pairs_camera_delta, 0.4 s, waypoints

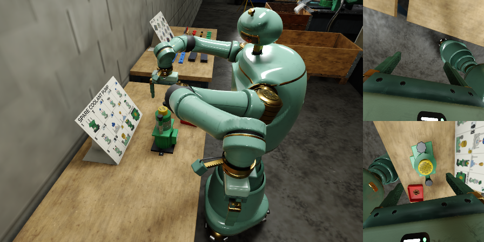R -75 -116 1026, -3 78 62, -99 -11 10, 110. L 118 195 549, -1 78 63, 10 -62 77, 110. Base. Camera 853, 2 -78 -63

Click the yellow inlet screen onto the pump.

R: position x=+56 y=-70 z=+33 rotation rx=+0.4 ry=+1.0 rz=+0.2 grip=+1 | L: position x=+0 y=-1 z=+1 rotation rx=-0.2 ry=+0.0 rz=+0.0 | base forward=+0 left=+0 turn_left=+0.0
